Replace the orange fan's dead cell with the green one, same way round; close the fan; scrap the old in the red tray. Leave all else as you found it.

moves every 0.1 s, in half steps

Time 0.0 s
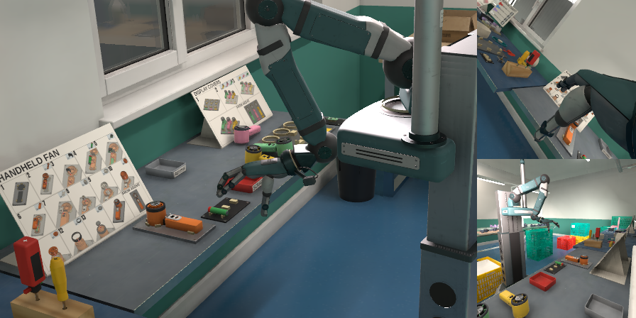C522 R490675633452588499412452507096t515488623i521606624m504606625e511559636

Rt500501500i500499500m500499500
R497500488501496498500t500511501i500488501m500488500
R493500466500490496500i500487501
R486498437500482489500t500515501i500487501m500488500
R481498409502474486500t500513500i500488500m500488500
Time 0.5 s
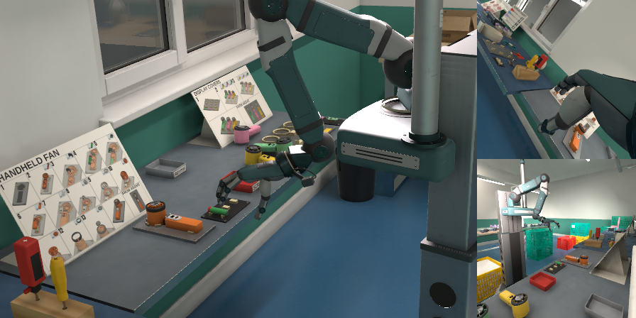C522 R488675623457590495410457499076t515502624i521591626m504593625e512556631

R479498388503468484500t500513500i500489500m500488500
R480498376504466482500t500510500i500490500m500488500
R486498372505466483500t500505500i500496500m500495500
R496496369505466483500t500499500i500500499m500499500
R505496367507466483500t500510499i500493499m500497499
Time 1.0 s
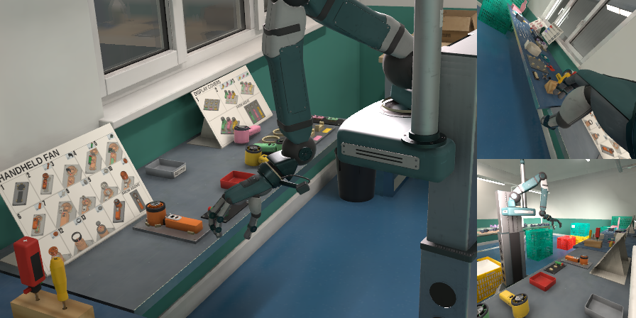C522 R484675591474596489409472469055t515512624i521581625m504582625e522545611

R512498366507466483500t500499500i500499500m500499500
R524498369507468483500t501512499i500492500m500495499
R538498373509468484500t500498500i500502500m500499500
R553498377509468484500i500502500
R566498383511468485500
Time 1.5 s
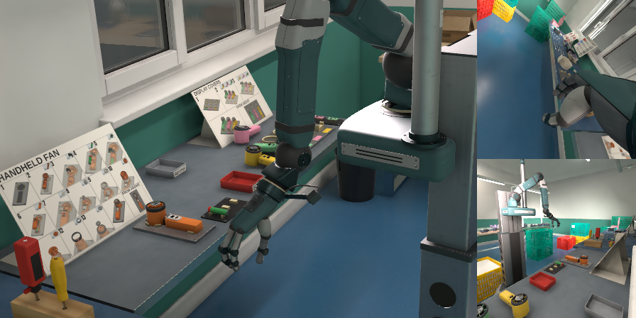C522 R492675562489599492418486444046t515517624i521578625m504578625e534541596

R573498392510468487500
R575498402509470489500
R566500419508476491500
R547500442506484492500
R528500466504490495500
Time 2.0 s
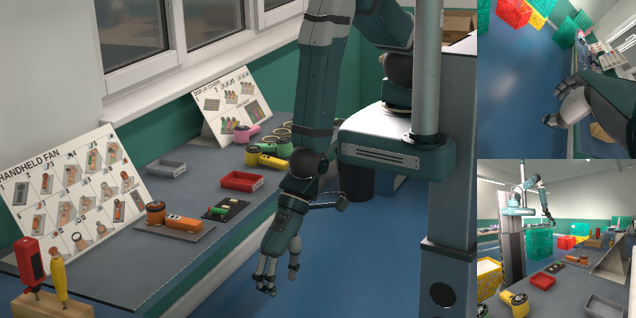C522 R508675540500600500433500426049t515515624i521579625m504579625e544539586

R513500486501496498500
hold
R503500499
hold
hold
hold
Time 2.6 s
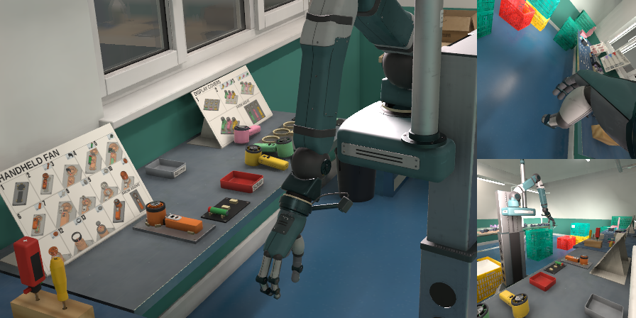C522 R510675539500600500434500425049t515515624i521579625m504579625e545539585

B503500496
B507500488
B511500480
B516500472
B521499465
